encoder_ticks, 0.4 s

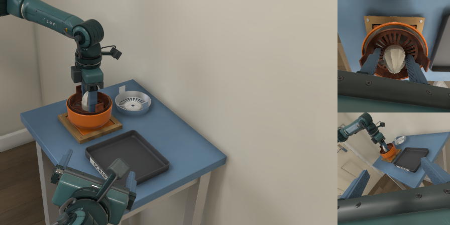R joints -26 31 61 121 -61 90 -36, 292 -376 220, 59 76 -26, 70 -65 -30, 110. L joints 81 12 -90 81 -98 87 -123, 477 3 77, -1 0 -100, -21 -98 0, 54. Torso joints 428. Base. Camera 9 -870 755, 54 61 -58, 79 -61 9
1757,2404,2738,3419,1348,3074,1634,110,2967,2187,1029,2971,931,3043,649,54,428,0,0,2048

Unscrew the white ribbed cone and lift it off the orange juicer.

1757,2404,2738,3419,1349,3074,1634,110,2980,2185,1012,2969,945,3031,237,54,428,0,0,2048
